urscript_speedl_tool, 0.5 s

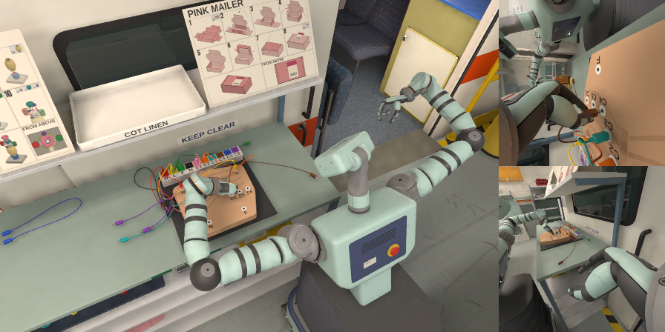R 539 897 998, -28 64 -71, -93 0 37, 16, tips 13 19 104, 13 59 105, 5 37 62. L -89 1008 734, 2 81 59, -100 2 1, 2, tips 13 -30 105, 13 -50 105, 6 -38 52. Base. Camera 1096, -1 76 65, 100 2 0

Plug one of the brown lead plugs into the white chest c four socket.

speedl(in_tool([0.000, -0.001, 0.000, 0.00, 0.00, 0.00]), a=5) # right
rq_move(203) # right
set_thumb([0.000, 0.000, 0.000]) # right
set_index([0.000, 0.000, 0.000]) # right
set_middle([0.000, 0.000, 0.000]) # right
speedl(in_tool([0.011, 0.001, 0.014, 0.00, 0.00, 0.00]), a=5) # left
rq_move(255) # left
set_thumb([0.000, 0.000, 0.000]) # left
set_index([0.000, 0.002, -0.002]) # left
set_middle([0.000, 0.000, 0.000]) # left
set_base([0.000, 0.000, 0.000])
